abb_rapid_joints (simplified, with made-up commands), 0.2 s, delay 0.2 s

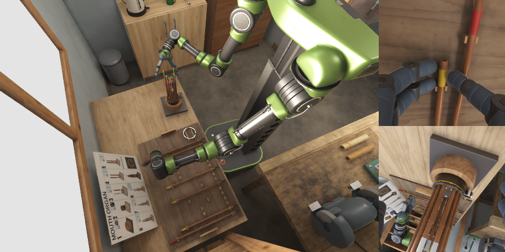R joints 49 7 101 73 -95 144, 464 -377 937, 18 66 -73, -90 -18 -39, 126, tips 0 -75 146, 12 74 147, -12 74 147. L joints 3 29 58 51 -86 90, 649 141 796, 2 -18 -98, 11 -98 18, 13, tips 0 15 145, 12 -14 146, -12 -14 147. Torso joints 626. Base. Camera 559 502 1911, -12 -43 -90, -96 28 0
T_ROB_R: MoveAbsJ [48.6,7.1,101.5,72.6,-95.2,143.9], v10, fine, tool0;
T_ROB_R: g_MoveTo 126.1;
T_ROB_R: Set_thumb [0.0,-75.4,145.8];
T_ROB_R: Set_index [11.5,73.8,147.0];
T_ROB_R: Set_middle [-11.5,73.9,147.0];
T_ROB_L: MoveAbsJ [3.1,29.3,57.6,50.6,-85.5,89.7], v10, fine, tool0;
T_ROB_L: g_MoveTo 12.6;
T_ROB_L: Set_thumb [0.0,15.4,145.2];
T_ROB_L: Set_index [11.5,-14.4,146.4];
T_ROB_L: Set_middle [-11.5,-14.1,146.8];
Set_torso [626.5];
Set_base [0.0,0.0,0.0];

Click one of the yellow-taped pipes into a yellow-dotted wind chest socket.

T_ROB_R: Set_thumb [0.0,-74.5,145.7];
T_ROB_R: Set_index [11.5,73.7,147.1];
T_ROB_R: Set_middle [-11.5,73.8,147.0];
T_ROB_L: MoveAbsJ [2.9,29.4,56.2,50.7,-84.6,88.8], v30, fine, tool0;
T_ROB_L: g_MoveTo 12.5;
T_ROB_L: Set_thumb [0.0,15.3,146.0];
T_ROB_L: Set_index [11.5,-14.2,146.6];
T_ROB_L: Set_middle [-11.5,-14.4,146.9];
Set_base [-0.1,0.0,0.0];
